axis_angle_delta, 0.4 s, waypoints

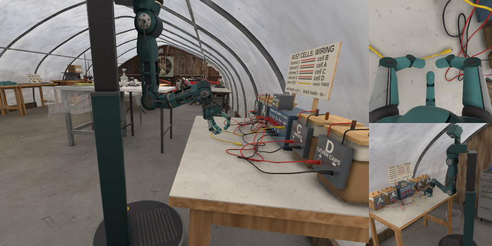R 420 -136 52, 45 -31 -84, -13 -95 28, 25, tips 0 -21 136, 18 10 137, -18 10 137. Base. Camera -56 -926 327, 31 92 -25, 95 -32 2

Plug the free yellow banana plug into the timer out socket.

position: 2.1 -3.2 -0.6; rotation: 0.05 0.03 -1.00 19.4; gripper: 2.5; thumb: 0.0 0.0 0.0; index: 0.0 0.0 0.0; middle: 0.0 0.0 0.0
base: 0.0 0.0 0.0
